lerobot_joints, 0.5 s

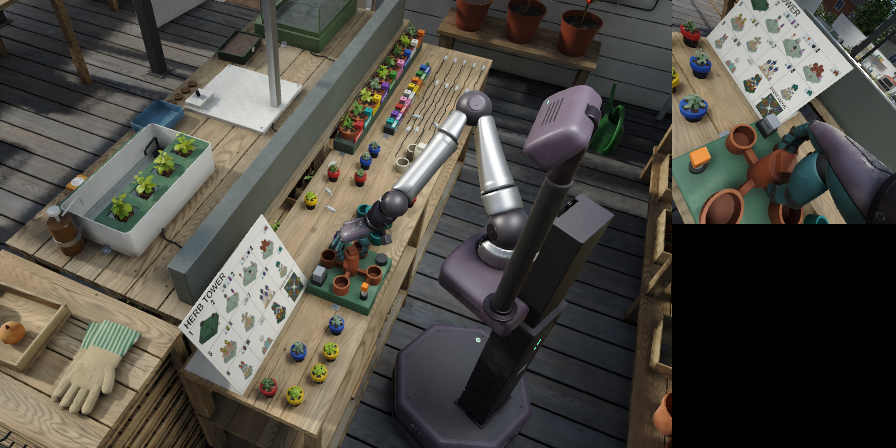R joints 23 57 73 125 69 -37 -109, 382 285 140, 0 0 -100, 64 77 0, 49, tips 15 13 124, 24 77 126, 6 77 125, -10 41 56, -22 42 51. Torso joints 704. Base. Camera -344 1018 1461, 48 -44 -75, -65 -76 3
{"j1.pos": 22.5, "j2.pos": 57.3, "j3.pos": 72.8, "j4.pos": 125.5, "j5.pos": 69.0, "j6.pos": -37.1, "j7.pos": -109.5, "grip.pos": 51, "thumb_x.pos": 14.7, "thumb_y.pos": 12.6, "thumb_z.pos": 124.4, "index_x.pos": 24.1, "index_y.pos": 76.9, "index_z.pos": 125.5, "middle_x.pos": 6.1, "middle_y.pos": 76.5, "middle_z.pos": 125.4, "ring_x.pos": -10.2, "ring_y.pos": 41.5, "ring_z.pos": 56.2, "little_x.pos": -21.9, "little_y.pos": 41.6, "little_z.pos": 51.1, "t1.pos": 704.0, "forward.pos": 0.0, "left.pos": 0.0, "turn_left.pos": 0.0}

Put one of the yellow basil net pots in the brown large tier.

{"j1.pos": 22.5, "j2.pos": 50.7, "j3.pos": 79.7, "j4.pos": 124.2, "j5.pos": 83.0, "j6.pos": -37.6, "j7.pos": -116.6, "grip.pos": 73, "thumb_x.pos": 14.7, "thumb_y.pos": 4.4, "thumb_z.pos": 124.6, "index_x.pos": 24.0, "index_y.pos": 89.2, "index_z.pos": 125.6, "middle_x.pos": 6.1, "middle_y.pos": 89.0, "middle_z.pos": 125.5, "ring_x.pos": -10.2, "ring_y.pos": 40.4, "ring_z.pos": 63.7, "little_x.pos": -21.0, "little_y.pos": 39.2, "little_z.pos": 57.7, "t1.pos": 703.4, "forward.pos": 0.0, "left.pos": -0.1, "turn_left.pos": 0.0}
